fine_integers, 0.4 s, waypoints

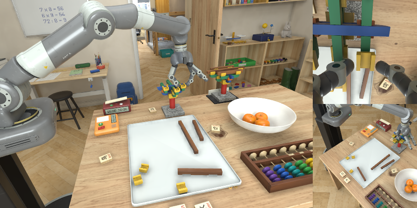R 793 37 199, 5 -1 -100, 96 -27 5, 34, tips 0 -30 176, 30 119 162, 0 28 178, -30 121 161. Base. Camera 276 -743 552, 37 81 -45, 89 -44 -7
79262,3748,19949,24737,18714,476,3413,0,-2966,17584,3034,11886,16221,0,2777,17818,-3034,12051,16053,0,0,0

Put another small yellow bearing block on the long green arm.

75911,1145,24963,25026,18278,488,3451,0,-2950,17574,3034,12434,15680,0,2718,17806,-3034,12527,15617,5,-3,2
